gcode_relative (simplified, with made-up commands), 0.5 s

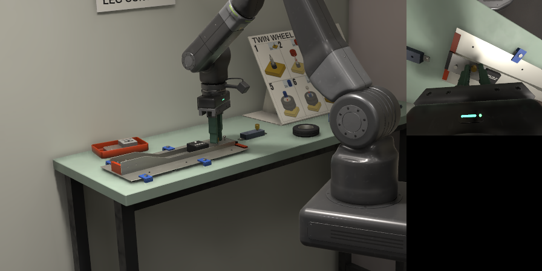R 507 -165 40, 0 0 -100, -7 100 0, 19. Camera -296 1410 535, 45 -85 -27, -89 -46 -5

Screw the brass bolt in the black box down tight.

G91 G1 X-0.1 Y-0.4 Z0.7 A0.2 B0.0 C57.1 S19.4
